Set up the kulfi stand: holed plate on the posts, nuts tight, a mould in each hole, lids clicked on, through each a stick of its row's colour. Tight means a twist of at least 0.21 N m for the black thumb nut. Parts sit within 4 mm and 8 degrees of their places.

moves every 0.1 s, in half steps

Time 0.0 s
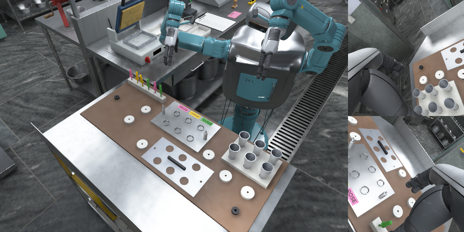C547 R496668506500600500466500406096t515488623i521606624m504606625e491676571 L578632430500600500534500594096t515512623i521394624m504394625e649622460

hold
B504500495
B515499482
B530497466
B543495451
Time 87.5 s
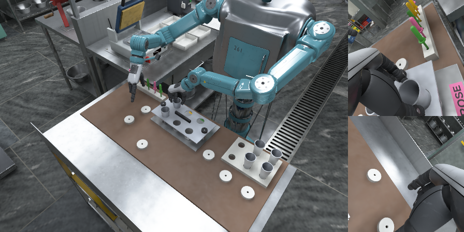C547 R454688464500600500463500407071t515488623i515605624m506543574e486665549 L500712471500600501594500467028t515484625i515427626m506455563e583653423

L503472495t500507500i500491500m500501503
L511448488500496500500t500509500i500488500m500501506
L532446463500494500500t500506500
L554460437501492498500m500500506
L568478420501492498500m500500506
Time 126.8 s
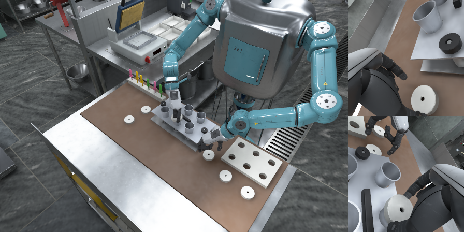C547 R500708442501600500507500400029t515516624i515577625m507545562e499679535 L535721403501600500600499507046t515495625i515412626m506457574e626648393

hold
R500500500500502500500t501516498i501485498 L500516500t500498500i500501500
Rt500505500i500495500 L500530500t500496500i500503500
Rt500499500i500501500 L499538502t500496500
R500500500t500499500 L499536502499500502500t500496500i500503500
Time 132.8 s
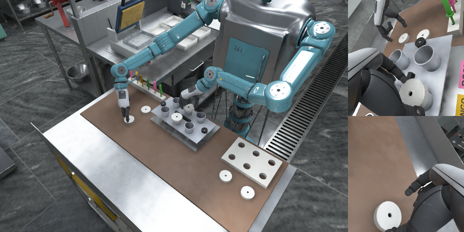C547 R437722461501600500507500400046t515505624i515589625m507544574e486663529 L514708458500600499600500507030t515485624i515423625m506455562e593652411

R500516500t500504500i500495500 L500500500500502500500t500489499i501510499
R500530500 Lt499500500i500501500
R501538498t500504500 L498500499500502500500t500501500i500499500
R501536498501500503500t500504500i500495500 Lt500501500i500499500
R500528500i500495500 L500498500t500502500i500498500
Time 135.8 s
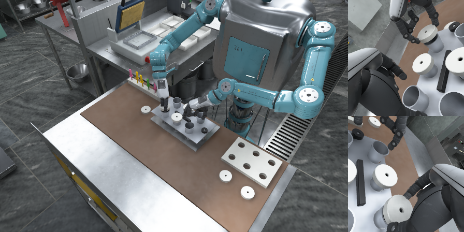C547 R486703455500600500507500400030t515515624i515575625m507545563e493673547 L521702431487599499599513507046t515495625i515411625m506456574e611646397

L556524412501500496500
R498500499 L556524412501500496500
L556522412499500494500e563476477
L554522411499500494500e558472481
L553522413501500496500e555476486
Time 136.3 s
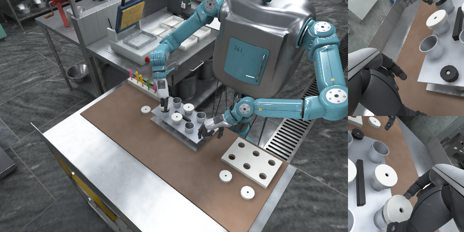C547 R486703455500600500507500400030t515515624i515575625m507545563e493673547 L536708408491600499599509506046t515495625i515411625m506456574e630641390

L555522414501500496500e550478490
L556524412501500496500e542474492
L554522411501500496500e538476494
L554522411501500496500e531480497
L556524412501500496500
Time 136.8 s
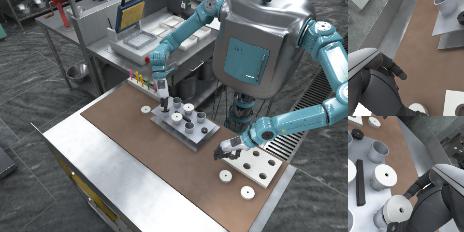C547 R485703455500600500507500400030t515515624i515575625m507545563e493673547 L551714384495600500600505506046t515495625i515411625m506456574e641636388

L556522412501500496500
L555524414499500494500
L555524414499500494500
L554522416501500496500
L545518429
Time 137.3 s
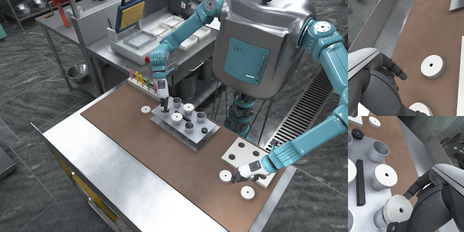C547 R486703455500600500507500400030t515515624i515575625m507545563e493673547 L566720362499600500600501507046t515495625i515411625m506456574e647639390

L532514449499500497500
L518508473
hold
hold
hold
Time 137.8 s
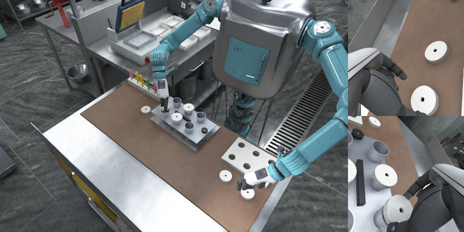C547 R486703455500600500507500400030t515515624i515575625m507545563e493673547 L569722357500600500600500507046t515495625i515411625m506456574e647642390

R501504503494500501500
R501508506484500499500
R499510509477500499500 L500500500
R499510509480500501500
R499510504487500501500
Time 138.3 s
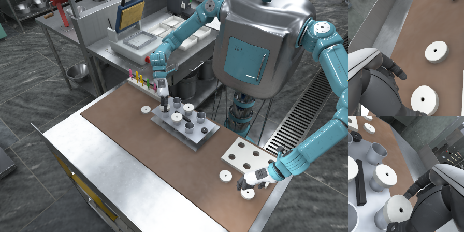C547 R485705456500599486507486401030t515515624i515575625m507545563e496675555 L569722357500600500600500507046t515495625i515411625m506456574e647642390

R499508497493500500500
R500506493
R503506492504500501500
R502506494510500499500
R501508496514500500500
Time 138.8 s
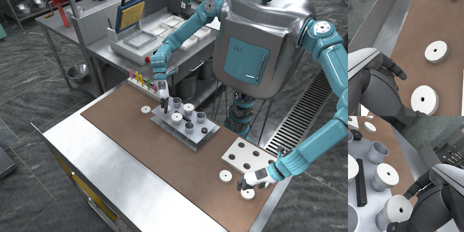C547 R486707455500599489507489401030t515515624i515575625m507545563e496676553 L569722357500600500600500507046t515495625i515411625m506456574e647642390

R499508497518500502500
R499508497516500501500
R498506499512500501500
R500504500507500500500
hold
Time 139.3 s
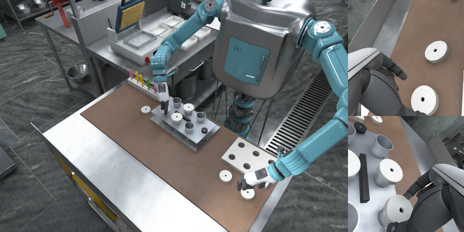C547 R486708455499600500507500400030t515515624i515575625m507545563e495675548 L569722357500600500600500507046t515495625i515411625m506456574e647642390

hold
R500502500500502500500t500514498i501487498 L498516499t500497500i501503500
Rt500503500i500497500 L498532499t500496500i501505500
R500500500t500499500i500501500 L500538500
Rt500499500i500501500 L500536500t500496500i500505500
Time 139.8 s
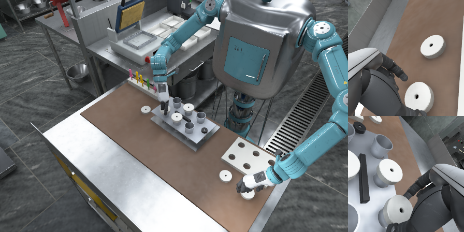C547 R486708455499600500506500400033t515513624i515577625m507545563e495675548 L569728357500600500600500507040t516491625i515416625m506456574e645646391

Rt500498500i500502500 L500528500t500496500i500505500
R500496500t500498500i500502500 L500518500i500505500
R500488500t500494500i500508500m500499503 L500508500t500497500i500505500
R500480500500498500500t500492500i500511500m500499506 Lt500497500i500505500
R501478496496498499500t500494500 Lt500496500i499500500
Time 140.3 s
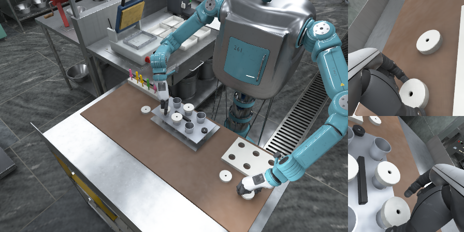C547 R486705455499600499507499400044t515506624i515587626m507544567e494674548 L569731357500600500600500507033t515488625i515422626m506456574e644649392

R501478488490500501500i500504500m500500506 L500496500t500497500i500504500
R501484474484500499500m500500505 L498476503t500489499i501511498m500500498e506476492
R502492461482500498500m500500505 L493452510t501483497i502519496m500500497
R503502463482500498500 L476438529t501481497i502519496m500500497
R502508472484500499500 L461440551t501479496i502520496m500500497
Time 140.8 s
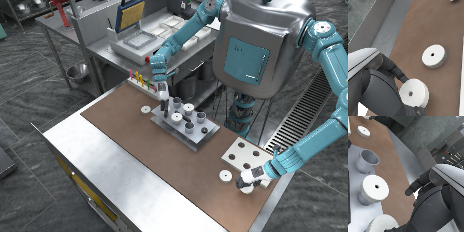C547 R486703447501599485507485401047t515504624i515589626m507544574e495676546 L566721361500600500600500507030t515486624i515424625m506456571e646641390

R500516486 L446452570m500500497
R499520494 L441468578m500500497
R500528500t500502500 L436478582m500500497e461466493
R500534500 L436480582e453470495
Rt500504501 L434478581m500500497
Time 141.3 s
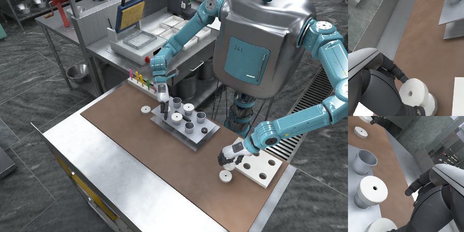C547 R486704445500599484506484402050t516502624i515589626m507544574e496677545 L550713382500600499600500507030t516485624i515424625m506456567e638632388

R502530501t499505501 L434478581
R502512501t499506501 L432478580i502521496m500500497
R501494503 L434478581
R495474504497506498500t500506501 L436476582e440500510
R489462512501516498500t500502500 L438476581m500499499
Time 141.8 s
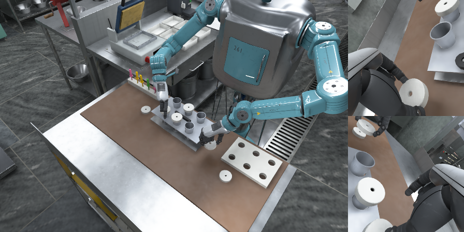C547 R485701446501599485503485401043t515508625i515589626m507544574e495676545 L533707404500600500600500507030t516485624i514424625m506456563e624632389

R472482534506522499500t500498500 L438476581
R452514554506526499500 L438478581
R442538565508528498500 L437480580e429500527
R440546568508526498500 L441482578e428500532
R440548568508526498500 L454494561e445504528
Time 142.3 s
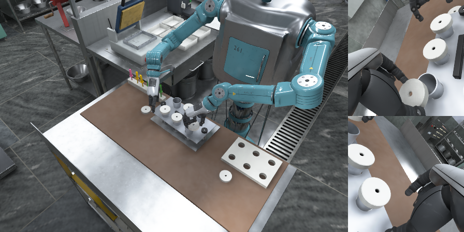C547 R472707461500600492479492402046t515506625i515589626m507544574e496675555 L517702425500600500600500507030t516485624i514424625m506455563e606632396

R440548568508526498500 L469508539
R441548567510526499500 L484510521
R443548563510526499500
R459546547507522500500
R476542529506516499500 Lt499480497
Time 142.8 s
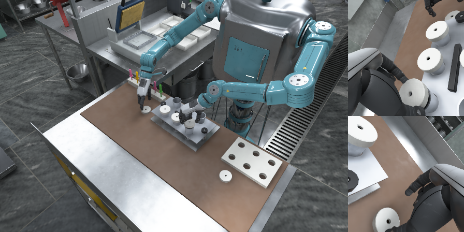C547 R459720477500600499458499409046t515505625i515589626m507544574e498673565 L514703429500600500600500507030t516485624i514424625m506455563e601634399

R489526512
R496508502502504501500
R500500500
hold
L500502500499500502500
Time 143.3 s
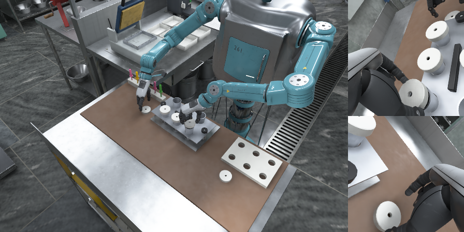C547 R458722478500600500456500410046t515505625i515589626m507544574e499674565 L514703429500600500600500507031t514486624i514424625m506455563e601634399

L504506501501500510500
L509510501501500520500
L510510499500500522500
L507510500499500516500
L502510501499500512500
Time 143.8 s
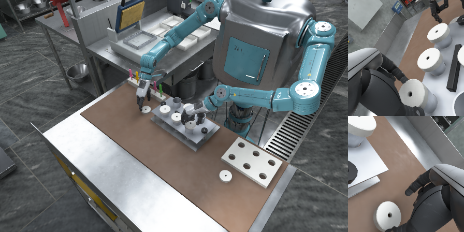C547 R458722478500600500456500410046t515505625i515589626m507544574e499674565 L515705429485599500599515507031t514486624i514424625m506455563e607640397

L494508501t502479497
L491506499500500500500
L493506500500500493500
L496508499501500488500
L497508501501500484500
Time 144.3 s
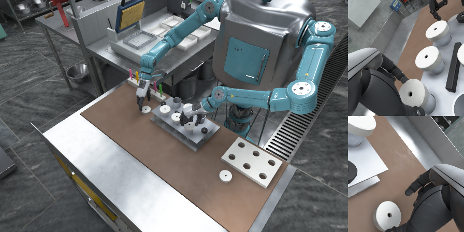C547 R458722478500600500456500410046t515505625i515589626m507544574e499674565 L513707429490599500599510507031t514486624i514424625m506455563e605641398

L497508501502500482500e470472509
L498506499501500484500
L498504499499500490500
R500500500
L502502501501500498500
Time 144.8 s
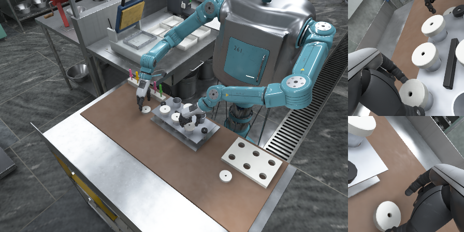C547 R458721478500600500456500410046t515505625i515589626m507544574e498674565 L513708429499600501600501507031t515486624i514424625m506455563e600636400

hold
hold
R500516500t500501500i500497500 L500502500500502500500t501486498i502515498
R500532500t500503500i500496500 Lt500496500i500504500
R500538500i500496500 Lt500501500i500499500
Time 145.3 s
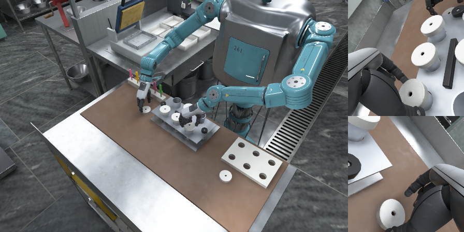C547 R458726478500600500456500410043t515507625i515586626m507544574e499675565 L513708429500600501600500506032t515486625i514423626m506455563e600636400

R500536500t500503500i500496500 L500500500t500501500i500499500
R500528500t500503500i500496500 L500498500t500502500i500499500
R500518500i500496500 L500496500t500502500i500498500
R500508500t500503500i500495500 L500488500t500506500i500493500m500501502
Rt500503500i500495500 L498480499499498502500t500509500i500489500m500501506
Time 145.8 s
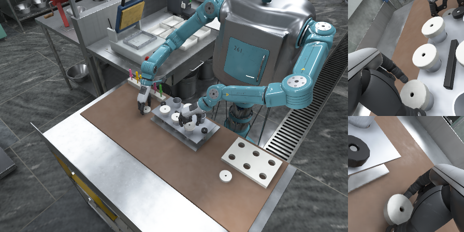C547 R458731478500600500456500410036t515511625i515579626m507544574e501677564 L514707429499600501600500506039t515491625i514417626m506456564e600635399

Rt500503500i500495500 L496478499499498504500t501506500i501492500m500502507
R500496500500498500500t500503500i500494500 L488478499499500509500m500501507
R501476498500492500500t500504500i500498500 L472484498497500515500m500500505
R504452498500486500500t501506499i501494499m500500499 L461492498498500518500m500499504
R514430497500480500500t501514498i502487497m500500497 L463500497498500518500
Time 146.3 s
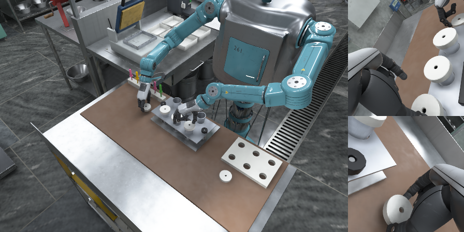C547 R459724478500600500462500407032t515513624i515576625m507544574e499675565 L507703428488599499599512507047t516496625i515411626m506457573e600636400

R529418496500474500500t501519497i502480496 L472508498499500516500
R549418492500470500500t501519497i502481496m500500497 L485516497
R565428488501468498500t501521497i502479496m500500497 L496522499
R578446487499470497500m500500497 L500528500t499498500
R585460485499472497500m500500497 L501532498
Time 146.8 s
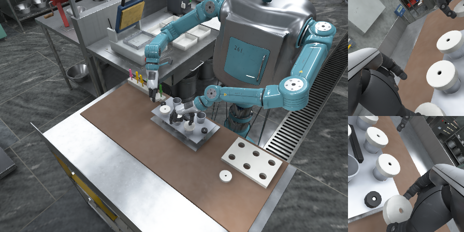C547 R475706475499600500488500401030t515514624i515574626m507544569e494668568 L504704428483599499598517507049t515498624i515411626m506456574e599640401

R590468483501472498500 L502532497t500496500
R590470481501472498500i502480495m500500497 L502528497
R590476481501472498500 L502512497t501495501e506506499
R583484483501474498500m500500497 L502492497e509494494
R558506488498476499500 L506470492499500504500
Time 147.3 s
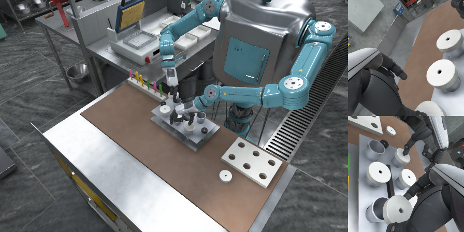C547 R498700471499600500513500401030t515514624i515574625m507544565e493669564 L504703428484599499599516507044t515493625i515411626m506456574e599638401

R532526495498482499500 L514456483500500500500t500499500
R513522499501490498500m500501498 L534478460499500497500t500502500
R503508499501496498500 L551510438501500496500
L562530426502500494500e559492470
L564534425500500493500e555492475
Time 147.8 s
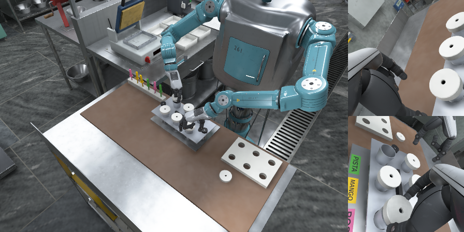C547 R501703471500600500520500402031t515514624i515574625m507545562e494670564 L516702414488599499599512507046t515495625i515411626m506456574e609634394

R499500502 L562534428500500493500e553492478
L562536428500500493500e548492482
L563536427500500493500e546490485
L563536427502500494500e539488488
L562536428502500494500
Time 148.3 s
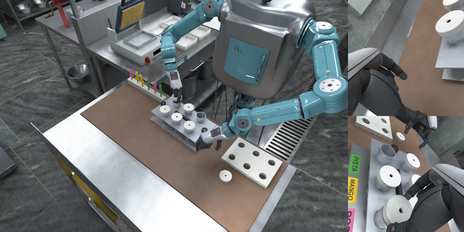C547 R500703471500600500520500402031t515513624i515574625m507545562e494670564 L533712395494600500600506507046t515495625i515411626m506456574e622631390

L561536427500500493500
L562536426500500493500e531502494
L559536429500500493500e538520497
L552530443e533526498
L538522458499500497500
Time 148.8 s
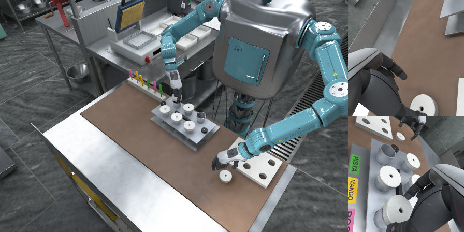C547 R500703471500600500520500402031t515514624i515574625m507545562e494670564 L548721378499600500600501507046t515495625i515411626m506456574e631633388

L520512477499500497500
hold
hold
hold
R500504500494500498500 L500500500
R499508504484500499500
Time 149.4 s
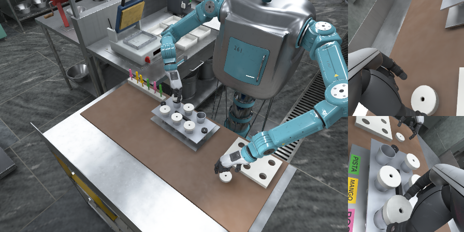C547 R501703471500600499520499402031t515514624i515574625m507545562e495671565 L550722376500600500600500507046t515495625i515411626m506456574e633635388

R497510508478500497500
R498510506481500497500
R498512503488500499500
R499508497494500501500
R502506494
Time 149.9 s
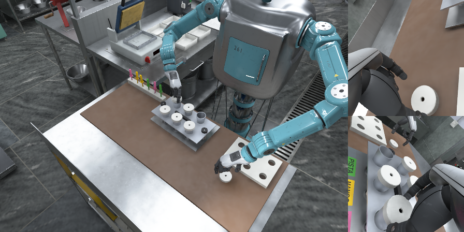C547 R500706471502599485520485403031t515513624i515574625m507545562e498670572 L550722376500600500600500507046t515495625i515411626m506456574e633635389

R503506492504500501500
R502506494512500501500
R501508496515500503500
R499508497517500504500
R501506498515500503500
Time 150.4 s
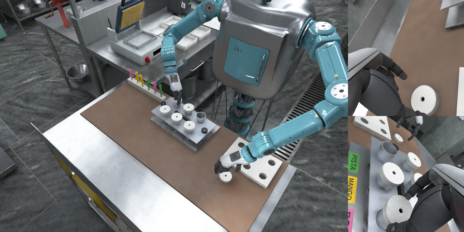C547 R500708470500600495520495402031t515513624i515574625m507545562e497672567 L550722376500600500600500507046t515495625i515411626m506456574e633635388

R500506500511500502500
R500504500506500502500
hold
hold
R500502500500502500500t500517498i502484497 L500516500t500499500i500501500
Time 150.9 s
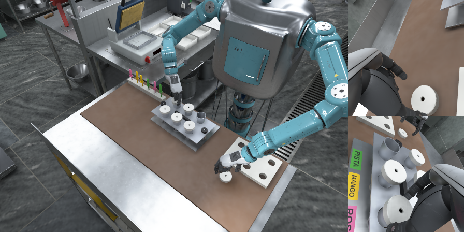C547 R500708470499600500520500402031t515513624i515574625m507545562e496672564 L550722376500600500600500507046t515495625i515411626m506456574e633635389

Rt500507499i501494499 L500532500t500497500i500504500
R500500500500502500500t500499500i500501500 L500538500
Rt500499500i500501500 L500534500t500497500i500504500
R500498500t500498500i500501500 L500526500t500497500i500504500
R500496500t500498500i500502500 L500518500t500497500i500504500
